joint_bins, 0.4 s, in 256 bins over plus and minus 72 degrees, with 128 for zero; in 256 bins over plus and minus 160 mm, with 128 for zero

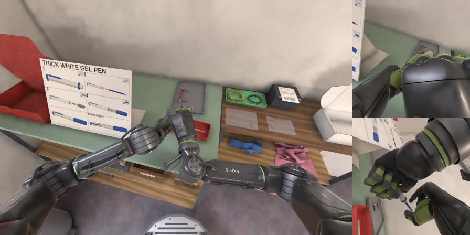R joints 39 25 -80 119 -52 -80 44, 482 -31 152, 88 -28 -38, 48 54 69, 11, tips 15 28 124, 15 65 125, 6 43 71, -10 40 63, -22 40 56. L joints 38 28 -62 122 13 -81 114, 449 -3 77, 18 -64 -74, -89 -43 16, 0, tips 54 -100 78, 23 -46 56, 6 -44 53, -12 -42 46, -29 -42 45. Torso joints 404. Base. Head 0 49. Camera 100 0 570, 66 0 -75, 0 -100 0

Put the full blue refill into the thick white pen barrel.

128 128 128 129 128 128 128 30 128 129 128 128 128 128 128 128 130 128 129 130 129 127 131 128 128 128 128 128 128 128 0 128 128 128 128 128 128 128 128 128 128 128 128 128 128 128 128 128 128 128 128 128
